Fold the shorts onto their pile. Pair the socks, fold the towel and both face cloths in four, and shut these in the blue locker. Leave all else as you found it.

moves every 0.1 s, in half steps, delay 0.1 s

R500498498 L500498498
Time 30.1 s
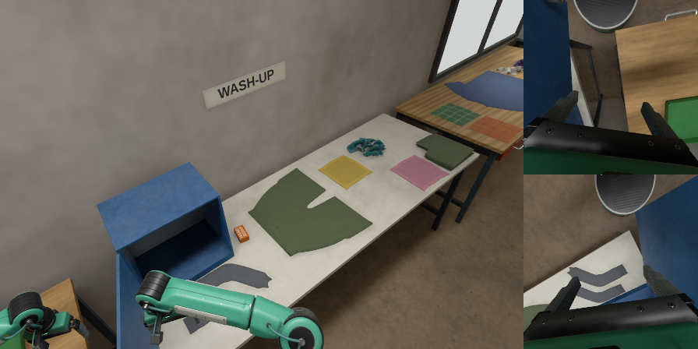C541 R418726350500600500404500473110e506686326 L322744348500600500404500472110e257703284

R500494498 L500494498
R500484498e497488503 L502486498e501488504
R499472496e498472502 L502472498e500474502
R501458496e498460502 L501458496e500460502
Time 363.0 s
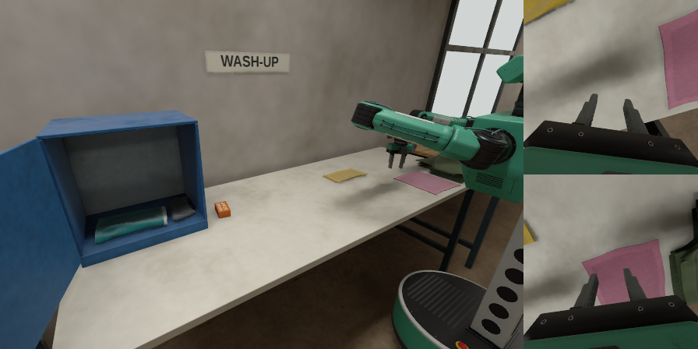C522 R724611613500600500594501534045e814574626 L677615561500600500600500499045e606537506

hold
R501498497
L499500498
hold
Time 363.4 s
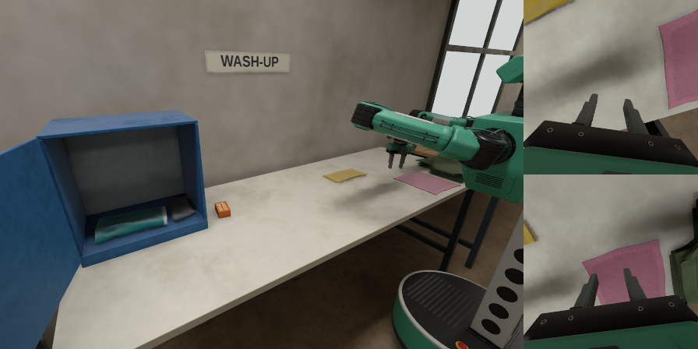C522 R724611613500600500594500534045e814574626 L677615561500600500600500499045e606537506

hold
hold
R506510498 L532500500500494500500
R510520499500498500500 L561502501500490500500
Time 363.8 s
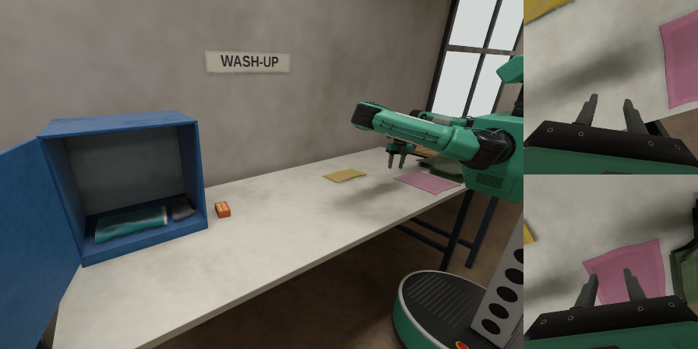C522 R724611613500600500594500534045e814574626 L677615561500600500600500499045e606537506

R515528500 L578502502500490500500
R513526500500496500500 L578502500501490502500
R512526498 L575504499500490500500
R510526497500498500500 L575504499502488499500
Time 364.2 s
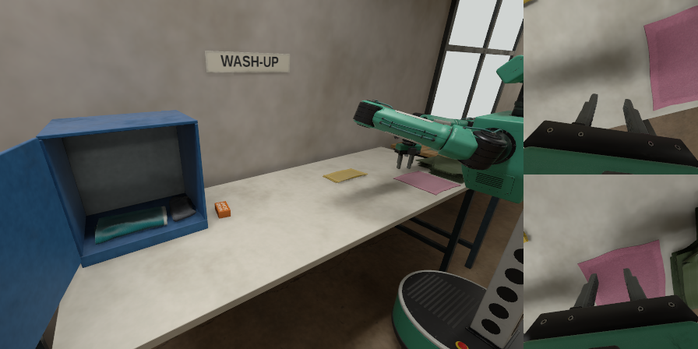C522 R726616613500600500594500535045e816576625 L691616562500600500600500506045e613537518

R510528497502498499500 L574506501502488499500e551496559
R510528497502496499500 L576506501500490500500e557492559
R510526497 L576508501500490500500e556500557
R508526498500498500500 L574508501502490499500e557506553
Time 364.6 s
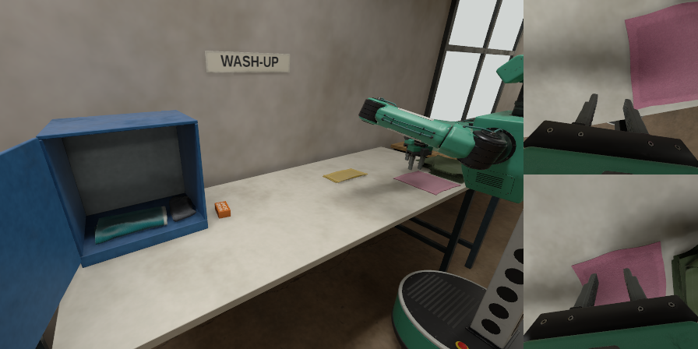C522 R728623613500600500593500537045e819579624 L706617562500600500599500514045e624535531

R506526498500498500500 L574510501502490499500
R506528498500496500500 L574512501500488500500
R506528498 L574514501500488500500
R506528498501498502500 L571516500499490498500
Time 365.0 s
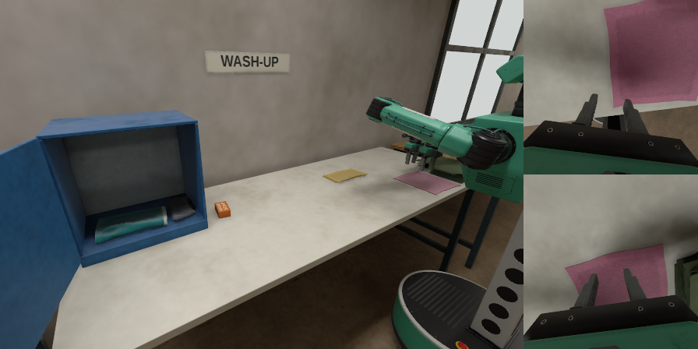C522 R729629613500600500592500539045e821581623 L722620563499600500598501522045e637536542

R506528498500498500500 L571518500501490497500
R505526496500496500500 L570520501502490499500
R503526497 L568526501502488499500
R503528497500498500500 L566532502500488500500
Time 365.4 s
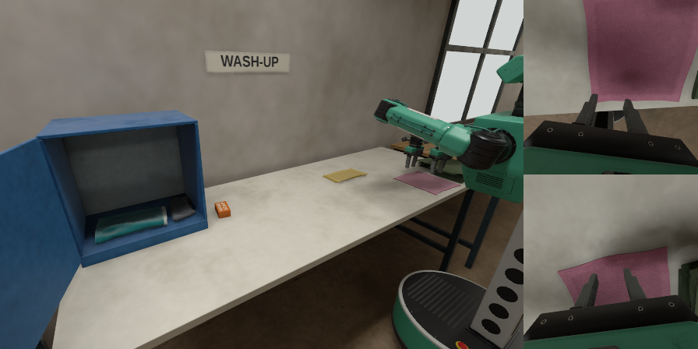C522 R731635613500600500591500541045e822584622 L737624564500600500596500529045e651540551

R502528499500498500500 L561540501500490500500
R501528497500496500500 L555546501500490500500
R501528497 L544556500502490499500
R501528497502498499500 L534562502502490499500
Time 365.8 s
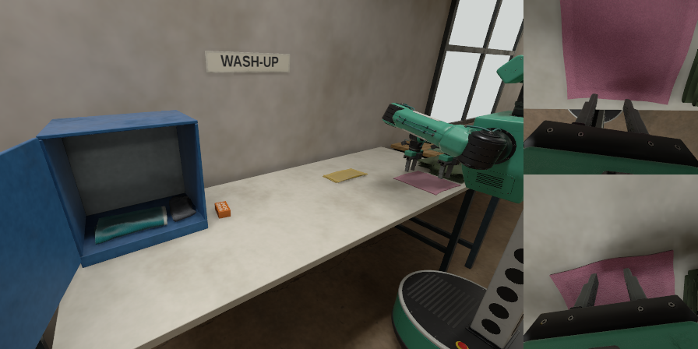C522 R731641613500600500590500543045e823586621 L750632565499600499593501537045e664545557

R501528497500498500500 L519568500502490499500
R499526498500496500500 L510566499502490499500
R499516498 L504542499
L501514497499496498500
